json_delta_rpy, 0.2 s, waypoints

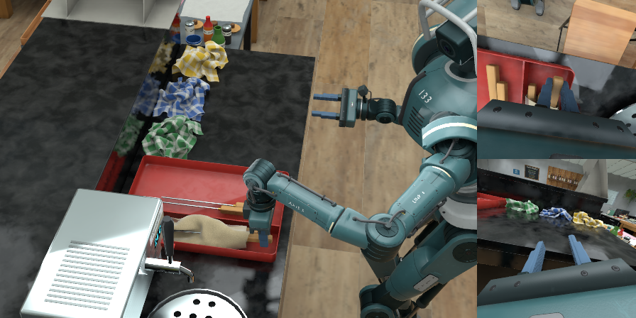R 393 -189 32, 100 1 -2, 2 -91 42, 47. L 477 392 54, -9 0 -100, 3 100 0, 17. Base. Camera 372 1545 1359, 11 -73 -67, -99 -16 1

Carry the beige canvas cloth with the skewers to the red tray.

{"right": {"position": {"x": -0.4, "y": -0.4, "z": 0.2}, "rotation": {"roll": -0.7, "pitch": -0.4, "yaw": 0.0}}, "left": {"position": {"x": -27.0, "y": 0.9, "z": 4.3}, "rotation": {"roll": 0.3, "pitch": -0.4, "yaw": 0.0}, "grip": 0.12}, "base": {"forward": -0.1, "left": -0.3, "turn_left": 0.0}}
